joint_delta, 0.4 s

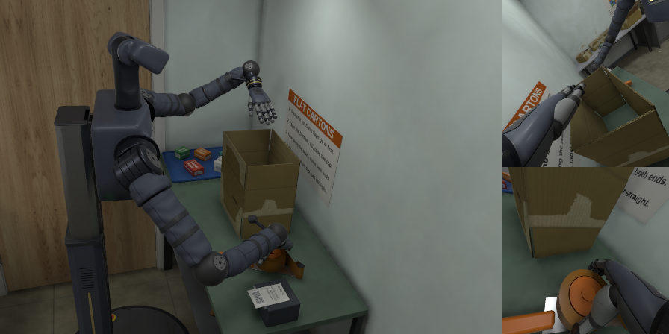R joints 38 37 -60 86 71 -46 -8, 519 -104 43, -18 19 -97, 72 70 0, 96, tips 15 -24 117, 21 114 119, 4 114 121, -12 115 117, -28 106 101. L joints 56 49 -22 79 104 -102 -57, 535 311 370, 3 -21 -98, -11 97 -21, 30, tips 55 -104 74, 27 -144 96, 5 -153 103, -17 -145 97, -39 -120 89. Torso joints 770. Base. Camera 75 -1348 1153, 23 84 -50, 97 -22 8

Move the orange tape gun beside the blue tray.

R500500500500500500500496t500512506i500493504m500481504r500480504l500491505 L500500500500500500500499t500500500i500501501m500500500r500500500l500498497 B500500500
